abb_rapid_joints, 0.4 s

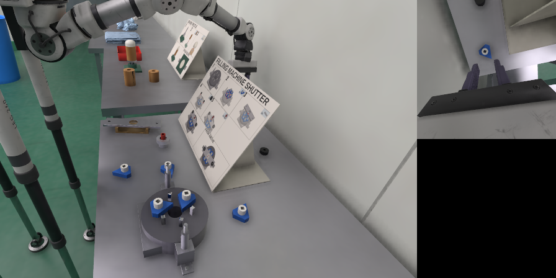R joints 8 118 -144 61 -48 72 117, 889 54 122, 1 -24 -97, -100 -6 0, 34. Torso joints 684. Base. Camera 491 -829 503, 25 79 -56, 97 -24 8
MoveAbsJ [7.9,118.0,-144.3,61.4,-47.8,72.1,117.3], vmax, fine, tool0;
g_MoveTo 34.2;
Set_torso [684.1];
Set_base [0.0,0.0,0.0];

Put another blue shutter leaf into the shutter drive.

MoveAbsJ [10.4,112.5,-139.6,60.1,-54.8,72.0,120.6], vmax, fine, tool0;
Set_base [0.0,-0.1,0.0];
